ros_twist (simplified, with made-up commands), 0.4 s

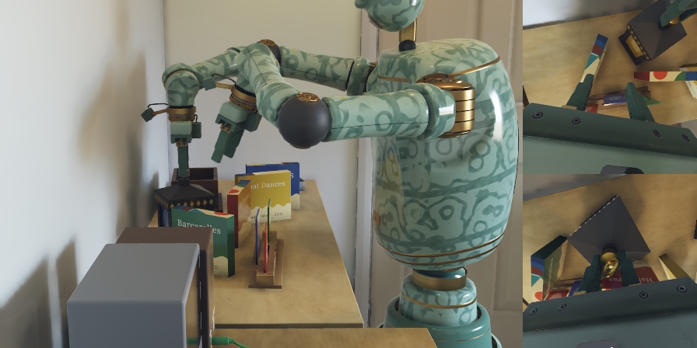R 603 -125 946, -1 1 -100, -5 -100 -1, 27. L 511 47 1016, 35 -18 -92, -47 -88 -1, 51. Base. Camera 554 1550 1310, -8 -97 -22, -100 8 0

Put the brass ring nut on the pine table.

right_twist: {linear: {x: -0.015, y: -0.004, z: 0.047}, angular: {x: 0.01, y: -0.04, z: -0.02}}
right_gripper: {position: 0.023}
left_twist: {linear: {x: 0.000, y: 0.000, z: 0.000}, angular: {x: 0.00, y: 0.00, z: 0.00}}
left_gripper: {position: 0.051}
cmd_vel: {linear: {x: 0.000, y: 0.000}, angular: {z: 0.000}}
